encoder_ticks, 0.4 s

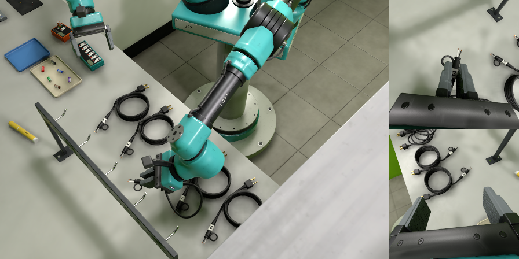R joints 14 20 112 63 29 58, 568 -299 178, 59 53 -61, 72 -68 11, 94. L joints -8 68 43 33 50 100, 876 27 100, 32 -72 -61, -92 -40 0, 12. Camera 1260 330 1067, -50 -22 -84, -38 92 -1
2207,2274,3324,2759,2374,2704,94,1957,2822,2533,2429,2616,3191,12

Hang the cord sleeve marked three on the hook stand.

2207,2274,3324,2760,2374,2703,94,1926,2711,2679,2501,2476,3211,0
